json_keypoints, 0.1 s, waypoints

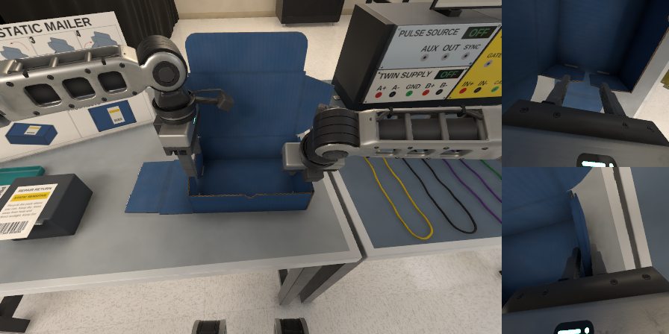R 441 -121 37, 42 3 -91, 2 -100 -3, 19. L 435 120 86, 1 -1 -100, -100 0 -1, 56. Base. Head -1 50. Camera 115 -1 435, 65 -1 -76, -2 -100 0
{"right": {"points": [391.0, -125.2, 145.9, 441.1, -101.5, 37.7, 441.8, -140.5, 36.5]}, "left": {"points": [433.4, 120.8, 206.1, 397.0, 119.9, 85.5, 473.3, 119.8, 86.6]}, "base": [0.0, 0.0, 0.000], "head": [-0.017, 0.869]}

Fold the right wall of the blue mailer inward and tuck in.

{"right": {"points": [393.0, -126.7, 140.5, 441.8, -116.3, 30.9, 442.1, -136.3, 30.9]}, "left": {"points": [434.6, 121.9, 196.0, 395.7, 121.9, 76.0, 473.4, 121.5, 76.0]}, "base": [0.0, -0.2, -0.001], "head": [-0.030, 0.859]}
